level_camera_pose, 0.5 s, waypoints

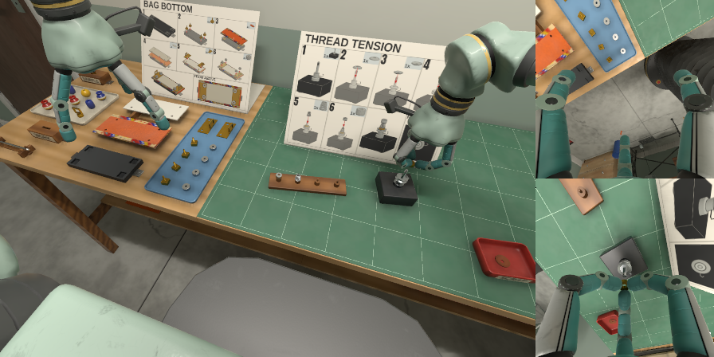R 322 418 390, 0 100 0, 92 0 40, 10, tips 0 -13 132, 11 6 132, -12 7 133. L -250 261 361, 0 100 0, 95 0 -32, 142, tips 0 82 147, 71 -41 147, -71 -41 147. Base. Camera 1331, 0 77 64, 100 0 0
R580605348500600500592500540010t500500500i500500500m500500500 L438565340500600500595500468142t500500500i500500500m500500500 B500500500

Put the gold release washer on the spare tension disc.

R580608348500600500592500540000t500503498i497499498m502498499
